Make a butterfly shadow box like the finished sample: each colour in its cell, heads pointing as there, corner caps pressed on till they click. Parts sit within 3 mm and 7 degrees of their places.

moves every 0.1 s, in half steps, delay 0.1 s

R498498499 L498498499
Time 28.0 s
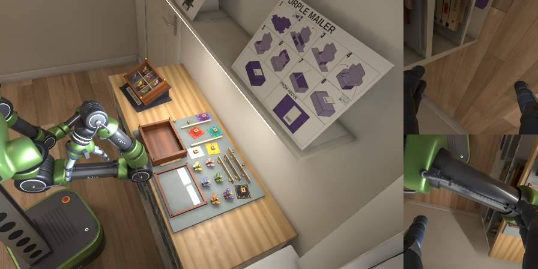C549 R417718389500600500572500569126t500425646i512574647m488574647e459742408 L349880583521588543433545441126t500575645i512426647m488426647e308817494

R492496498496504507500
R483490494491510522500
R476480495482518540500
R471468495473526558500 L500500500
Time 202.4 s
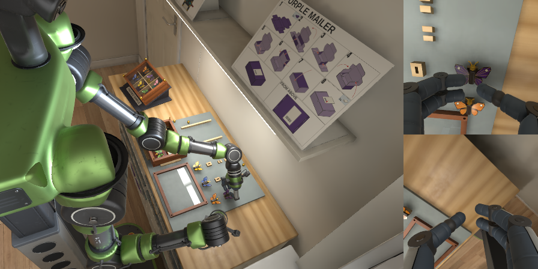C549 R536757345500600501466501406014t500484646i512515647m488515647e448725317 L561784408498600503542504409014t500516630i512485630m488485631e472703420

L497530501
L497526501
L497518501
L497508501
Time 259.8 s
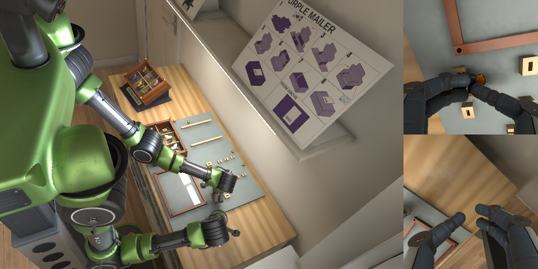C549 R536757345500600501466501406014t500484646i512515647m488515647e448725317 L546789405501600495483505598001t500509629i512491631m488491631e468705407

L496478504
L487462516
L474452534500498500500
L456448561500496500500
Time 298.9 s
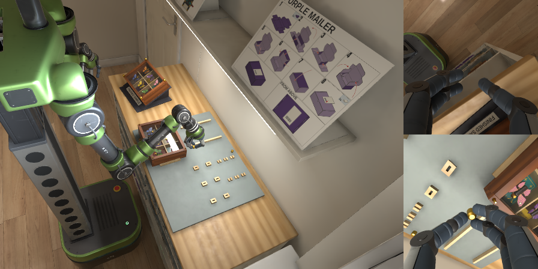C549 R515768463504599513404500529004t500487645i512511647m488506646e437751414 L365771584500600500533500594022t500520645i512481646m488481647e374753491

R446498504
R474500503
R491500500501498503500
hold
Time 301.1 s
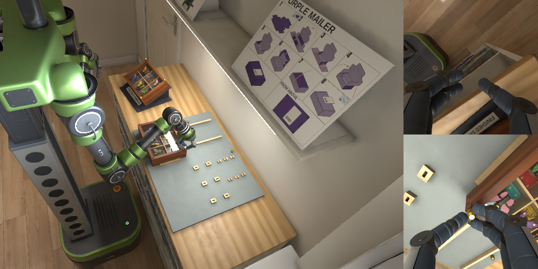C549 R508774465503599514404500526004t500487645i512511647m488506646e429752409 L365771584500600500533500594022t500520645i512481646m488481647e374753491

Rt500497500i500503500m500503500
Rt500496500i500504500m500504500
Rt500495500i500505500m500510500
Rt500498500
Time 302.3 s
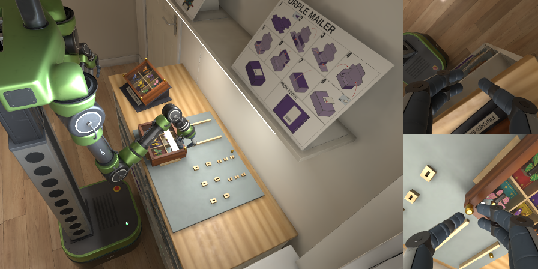C549 R506770465503599510404500526018t500482645i512517647m488517646e431752411 L365771584500600500533500594022t500520645i512481646m488481647e374753491

R481510506
R491518500
R494522499
R494526499
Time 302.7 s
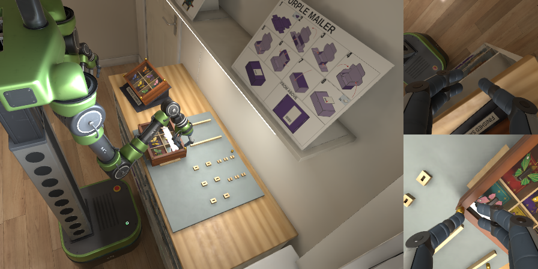C549 R503771466500600500403500526018t500482645i512517647m488517646e432751414 L365771584500600500533500594022t500520645i512481646m488481647e374753491

R492536498t500499501
R492538498
R492536498
R492536498t500498503
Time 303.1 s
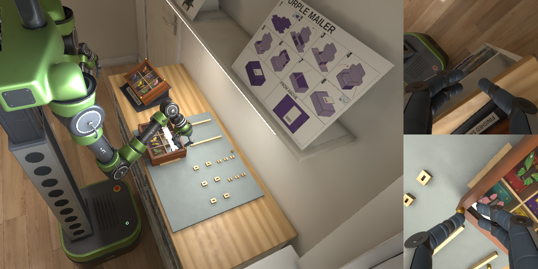C549 R503772466503600500403503526017t500483644i512517647m488517646e431751413 L365771584501600500533500594022t500520645i512481646m488481647e374753491

hold
hold
R496506498500500509500t500496503i500501499m500501500
R504480497i500501500
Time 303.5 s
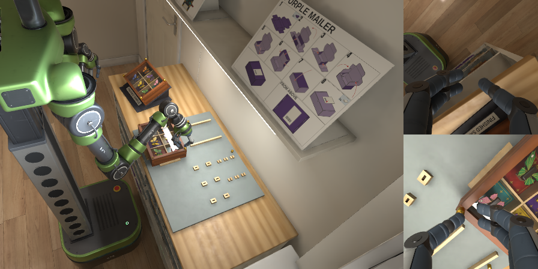C549 R503772466504600500404504526018t500483644i512517647m488517646e431751413 L365771584501600500533500594022t500520645i512481646m488481647e374753491

R527470500503500508500t500496503
R557468506t500497502i500501500
R590482512506500501500t500501500
R614500517507502499500t500502499
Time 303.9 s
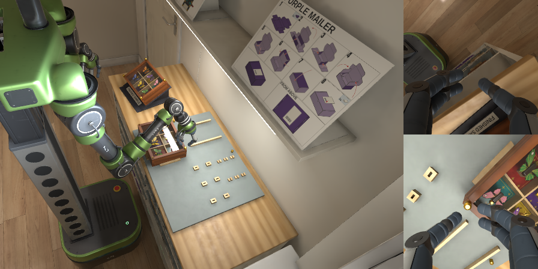C549 R508768467500600500403500526023t500478647i512518647m488518646e435751416 L365771584500600500533500594022t500520645i512481646m488481647e374753492

R631516521508502497500t500502498
R637524522508502497500
R639528523509500496500
R639530523509500496500
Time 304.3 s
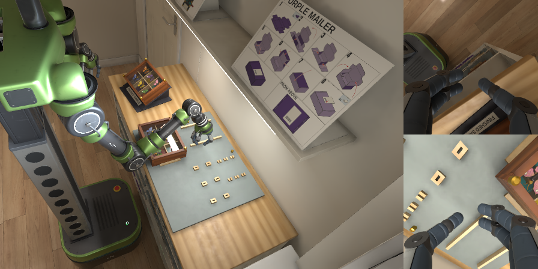C549 R530771471500600504404499527021t500480646i512519646m488518646e448746423 L365771584500600500533500594022t500520645i512481646m488481647e374753492

R637532522509500496500
R637534522509502496500
R634536523509502496500
R630536523509500496500
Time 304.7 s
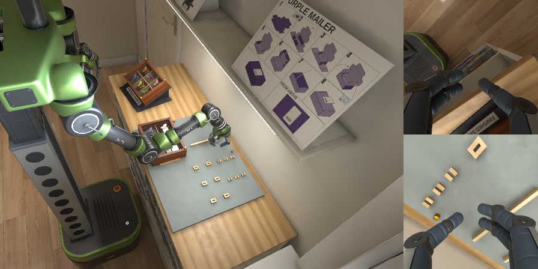C549 R553776475501600509404499527021t500480645i512519646m488518646e462738428 L365771584500600500533500594022t500520645i512481646m488481647e374753491

R609534519507500495500
R585528514506500496500
R549518509
hold
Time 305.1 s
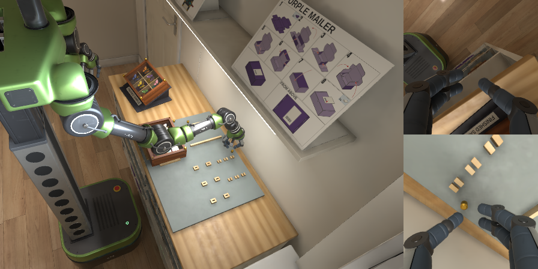C549 R571782479503599512404499527021t500480645i512519646m488518646e477726433 L365771584500600500533500594022t500520645i512481646m488481647e374753491

R504502500
hold
hold
hold
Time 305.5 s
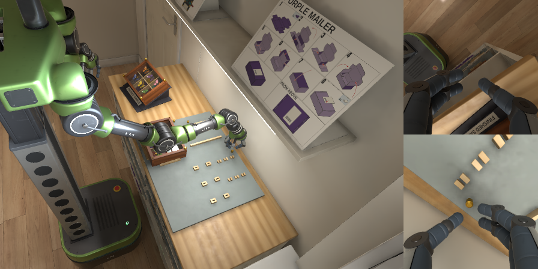C549 R573783479503599513404499527021t500480645i512519646m488518646e479723434 L365771584500600500533500594022t500520645i512481646m488481647e374753491

R500510496501500498500
R502522492
R502530492
R501532494
R499528497
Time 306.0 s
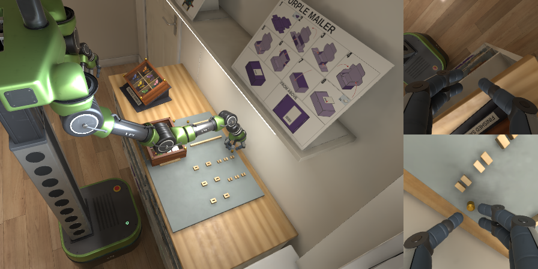C549 R573786478504599513404500527021t500480645i512519646m488518646e479723433 L365771584500600500533500594022t500520645i512481646m488481647e374753491

R496526498
R498516499
hold
hold
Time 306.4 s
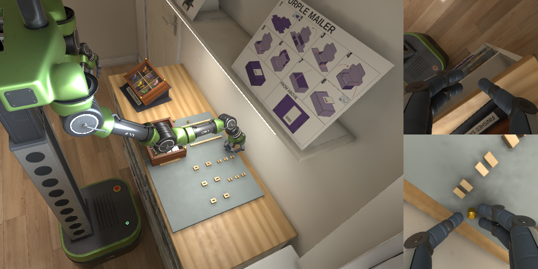C549 R573790478504599513404500527021t500480645i512519646m488518646e479723434 L365771584500600500533500594022t500520645i512481646m488481647e374753491

hold
Rt500504500i500497500m500497500
Rt500505500i500496500m500496500
Rt500505500
Rt500505500i500496500m500496500
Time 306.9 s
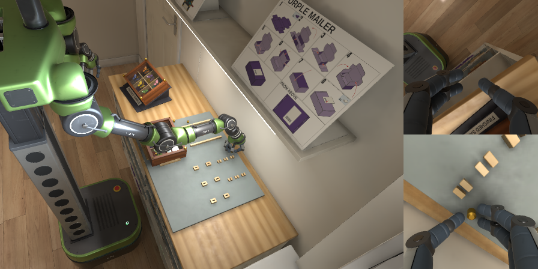C549 R573790478504599513404500527016t500483645i512517646m488516646e480723434 L365771584500600500533500594022t500520645i512481646m488481647e374753491

Rt500505500i500496500m500496500
Rt500505500i500496500m500496500
Rt500505500i500496500m500496500
Rt500499500i500501500m500496500
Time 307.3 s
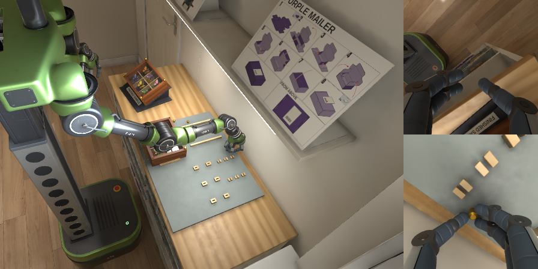C549 R573790478504599513404500527007t500489646i512514646m488512646e480723434 L365771584500600500533500594022t500520645i512481646m488481647e374753491

Rt500499500m500496500
Rm500495500
Rm500495500
Rt500504498i500499500m500499499
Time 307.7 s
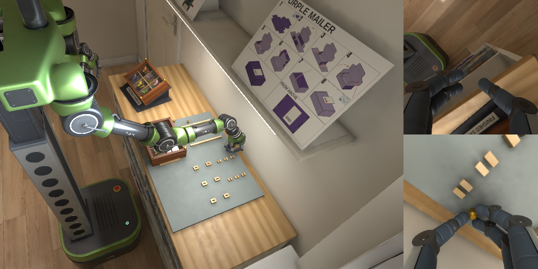C549 R573791478504599513404500527006t500488646i512515646m488508647e480723434 L365771584500600500533500594022t500520645i512481646m488481647e374753491

Ri500498500
R496494498t500504499m500500499
R494484499
R481470506i500497499m500498499
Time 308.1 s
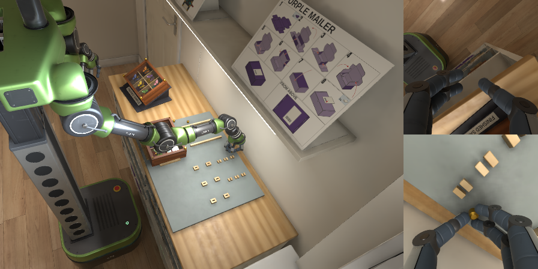C549 R573790478504599513404500527003t500490645i512514646m488507646e480723434 L365771584500600500533500594022t500520645i512481646m488481647e374753491

R461458516
R429454529
R403454541
R386458548
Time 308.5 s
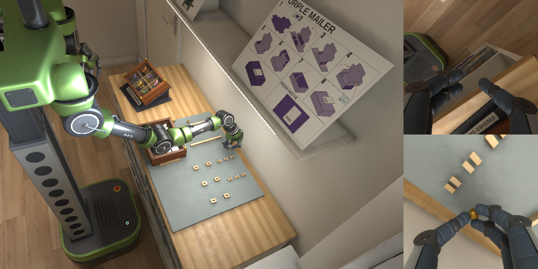C549 R568785481504599514404500527003t500490645i512515646m488506646e475727433 L365771584500600500533500594022t500520645i512481646m488481647e374753491

R380462551
R377468552
R377470552
R376472551m500499500
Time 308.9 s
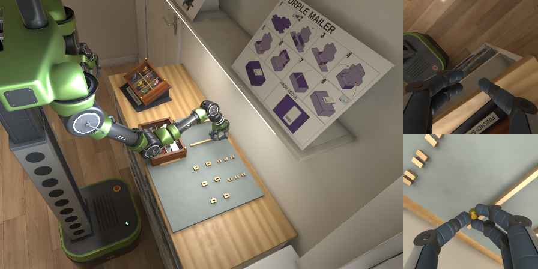C549 R549778489505599514404501527003t500490645i512515646m488506646e462736433 L365771584500600500533500594022t500520645i512481646m488481647e374753491

R375472553
R376474551
R377476552499498502500
R377478552
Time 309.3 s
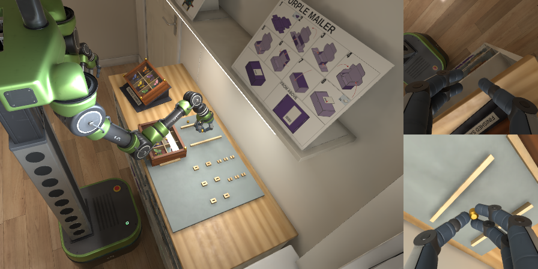C549 R528774498505599514404501527003t500490645i512515646m488506646e451741434 L365771584500600500533500594022t500520645i512481646m488481647e374753491

R376478554
R376480551
R376480551
R376482551
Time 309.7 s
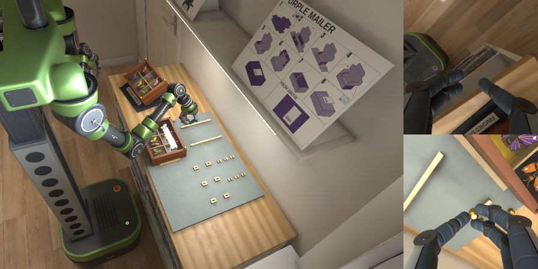C549 R507770507504599513404501527003t500490645i512515646m488506646e443743436 L365771584500600500533500594022t500520645i512481646m488481647e374753491

R381484550
R399492541
R424496531
R453500517502498501500
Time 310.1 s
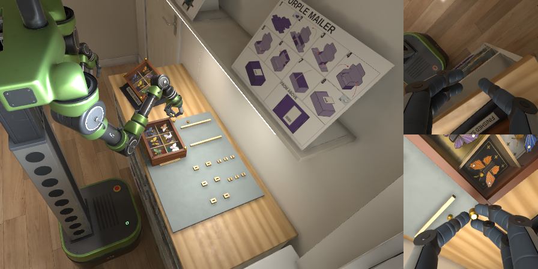C549 R487768516504599513404501527003t500490645i512515646m488506646e436743439 L365771584500600500533500594022t500520645i512481646m488481647e374753491

hold
hold
R498498499
hold
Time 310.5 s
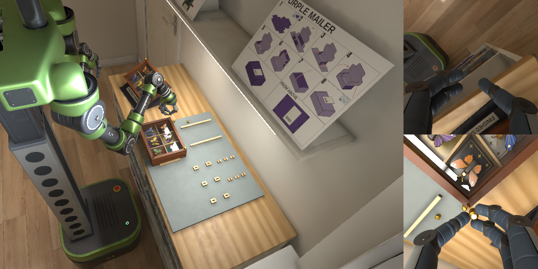C549 R482768518504599514403500526003t500490645i512515646m488506646e434743440 L365771584500600500533500594022t500520645i512481646m488481647e374753491

hold
R508502497
R513506496500502500500
R513512496
R508516497
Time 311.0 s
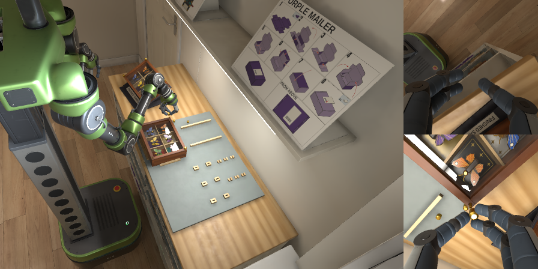C549 R483769518504599514403500526003t500490645i512515646m488506646e434743440 L365771584500600500533500594022t500520645i512481646m488481647e374753491

R502518496
R499516497
R499516497
R498516499
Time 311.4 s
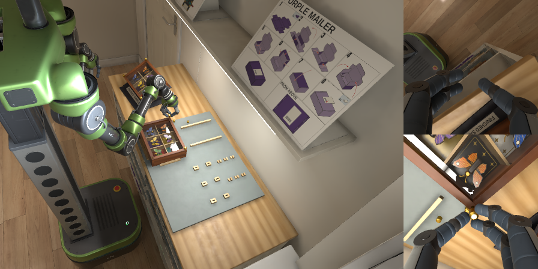C549 R484772518504599513404500527003t500490645i512515646m488506646e435743439 L365771584500600500533500594022t500520645i512481646m488481647e374753491

hold
R499506497
hold
hold
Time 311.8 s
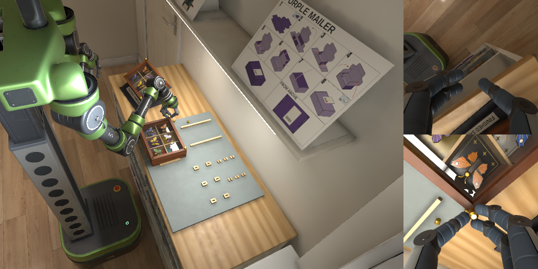C549 R484774519504599514404500527003t500490645i512515646m488506646e434743439 L365771584500600500533500594022t500520645i512481646m488481647e374753491

R499498497
hold
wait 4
Rt500501499i500498499m500500501
Rt500501500i500499500m500499500
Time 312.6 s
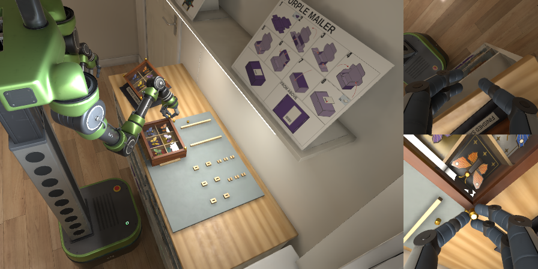C549 R484774518504599514404500527003t500490645i512515646m488506646e434744439 L365771584500600500533500594022t500520645i512481646m488481647e374753491

Rt500498500i500502500m500501500
R500498496t500497500i500503500m500503499
Rt500496500i500504500m500505500
Rt500493500i500505500m500509500
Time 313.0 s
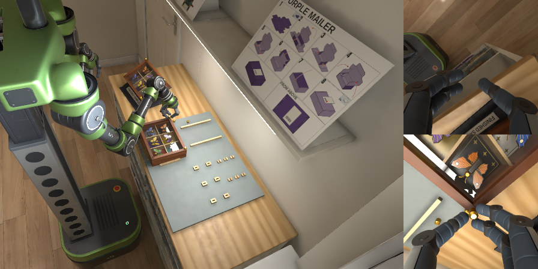C549 R484774518504599514404500527007t500488645i512517646m488508646e434744439 L365771584500600500533500594022t500520645i512481646m488481647e374753491

R499498497i500502500m500510500
Ri500499500m500507500
Ri500497500m500503501
Rm500500501
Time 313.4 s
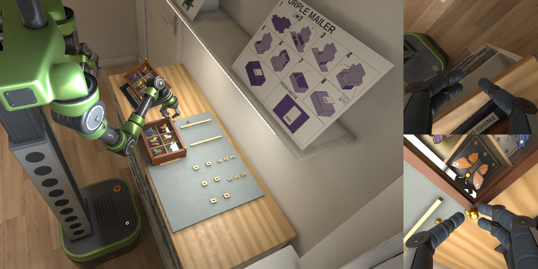C549 R484774518504599514404500527019t500482645i512518646m488518646e434744439 L365771584500600500533500594022t500520645i512481646m488481647e374753491

R499494497
R499484497m500499500
R496476500497500501500
R490472502492500503500
R479478505487500504500
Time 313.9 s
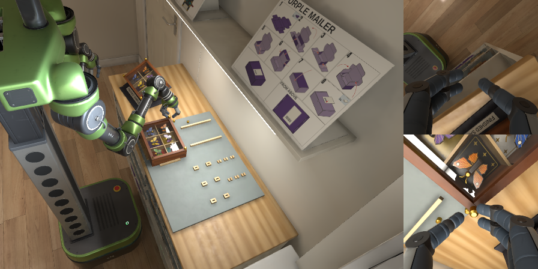C549 R484772518504599513404500527018t500482645i512517646m488517647e435743439 L365771584500600500533500594022t500520645i512481646m488481647e374753491

R469488509477500506500
R470500512478500504500
R479508507485500504500
R490516502
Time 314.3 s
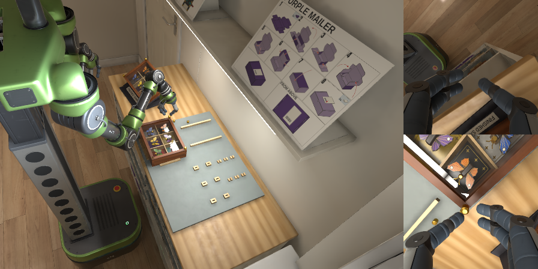C549 R480770520501600503404500527018t500482645i512517646m488517647e435740445 L365771584500600500533500594022t500520645i512481646m488481647e374753491

R495522497
R495526497
R492534498
R492536498
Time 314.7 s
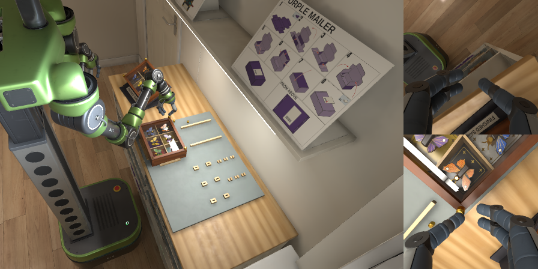C549 R479771520501600500404501527018t500482645i512517646m488517647e435739446 L365771584500600500533500594022t500520645i512481646m488481647e374753491

R492534498
R492534498t500499502
Rt500499503
hold
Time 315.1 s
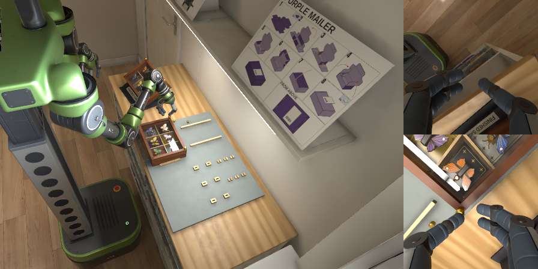C549 R478772520503600500404503527018t500482644i512517646m488517647e434739446 L365771584501600500534500594022t500520645i512481646m488481647e374753491

hold
R497504496t500498504i500502501m500501500
R502478496t500497504
R521468499501496507500i500501500
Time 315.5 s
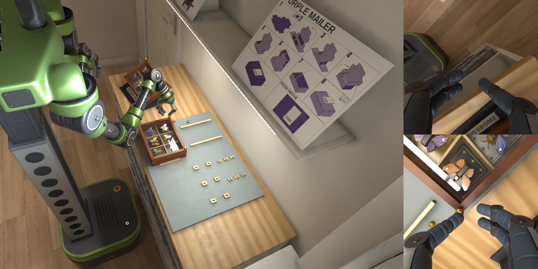C549 R478771520502600500404503527020t500481646i512518647m488518647e434739447 L365771584501600500533500594022t500520645i512481646m488481647e374753491

R542466506500492504500
R570478513501486503500t500501499
R591498519502482501500t500501498
R606516524502480501500t500501498
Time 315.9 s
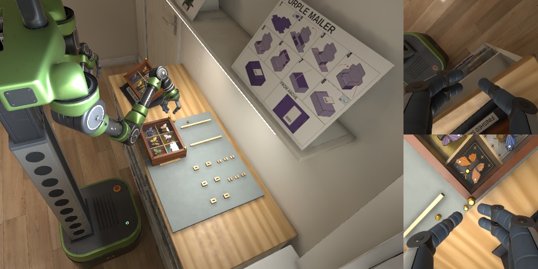C549 R486767522500600499402500522021t500480647i512518647m488518647e438737449 L365771584500600500533500594022t500520645i512481646m488481647e374753492

R610534526500480500500
R602552524501482498500
R587564519503484499500
R559566512
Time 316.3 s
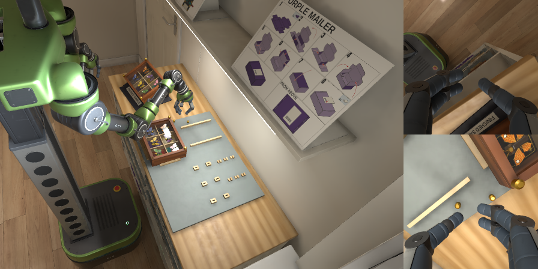C549 R504773527499600499401500511021t500480646i512518647m488518647e446732453 L365771585500600500533500594022t500520645i512481646m488481647e374753491

R533556505503494499500
R513536502
R503518499
hold
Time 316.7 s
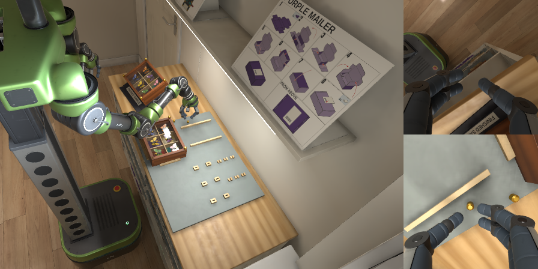C549 R510782528499600500400499507021t500480646i512518647m488518647e450729454 L365771584500600500533500594022t500520645i512481646m488481647e374753491

hold
R499500497
hold
R500506496
R500518496
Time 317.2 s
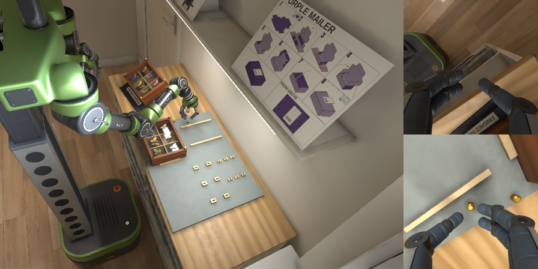C549 R510783528500600500400500507021t500480646i512518647m488518647e450729454 L365771584500600500533500594022t500520645i512481646m488481647e374753491

R501528494
R500532496501498498500
R502530496
R499528497
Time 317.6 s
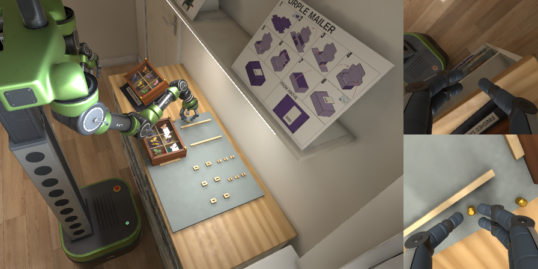C549 R510787528500600500400500507021t500480646i512518647m488518647e450730454 L365771584500600500533500594022t500520645i512481646m488481647e374753491

R499520497500500500500
hold
hold
hold
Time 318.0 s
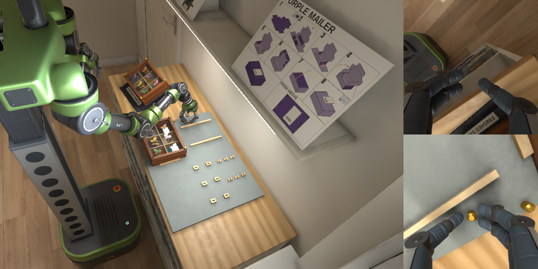C549 R510791528500600500400500507021t500480646i512518647m488518647e450730454 L365771584500600500533500594022t500520645i512481646m488481647e374753491

Rt500505500i500496500m500495500
Rt500506500i500495500m500494500
Rt500506500i500495500m500494500
Rt500506500i500495500m500494500
Rt500506500i500495500m500494500
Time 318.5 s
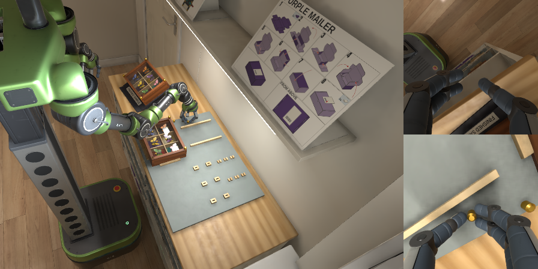C549 R510791528500600500400500507010t500486646i512513647m488512647e450730454 L365771584500600500533500594022t500520645i512481646m488481647e374753491

Rt500506500i500495500m500494500
Rt500502499i500499499m500498499
Rt500505498i500497499m500496498
hold
